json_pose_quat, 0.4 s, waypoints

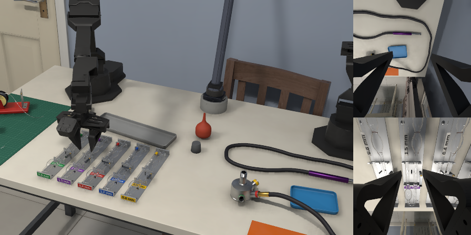R 482 -259 45, 0 0 -100, -6 100 0, 36. L 300 472 321, -3 7 -100, -3 100 7, 66. Camera 1476 369 807, -82 -29 -49, -35 94 4
{"right": {"position": [0.482, -0.259, 0.045], "rotation": [0.000, 0.031, -1.000, 0.000], "gripper": 0.036}, "left": {"position": [0.300, 0.472, 0.321], "rotation": [0.013, 0.014, -0.999, -0.036], "gripper": 0.066}}

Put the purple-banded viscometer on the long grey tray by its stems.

{"right": {"position": [0.481, -0.260, 0.038], "rotation": [0.000, -0.003, -1.000, -0.001]}, "left": {"position": [0.301, 0.473, 0.321], "rotation": [0.012, 0.015, -0.999, -0.035]}}
